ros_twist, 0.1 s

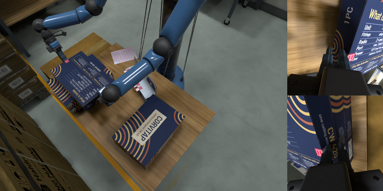R 536 -384 831, 8 54 -84, -13 -83 -55, 16. L 595 -5 830, -9 -54 -84, -13 -83 54, 16. Base. Camera 850 471 1694, -40 -31 -86, -59 80 -1

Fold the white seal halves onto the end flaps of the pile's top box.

right_twist: {linear: {x: -0.003, y: -0.038, z: 0.011}, angular: {x: 0.02, y: -0.10, z: 0.00}}
right_gripper: {position: 0.016}
left_twist: {linear: {x: 0.004, y: 0.033, z: 0.011}, angular: {x: -0.08, y: -0.20, z: 0.00}}
left_gripper: {position: 0.016}
cmd_vel: {linear: {x: 0.000, y: 0.000}, angular: {z: 0.00}}
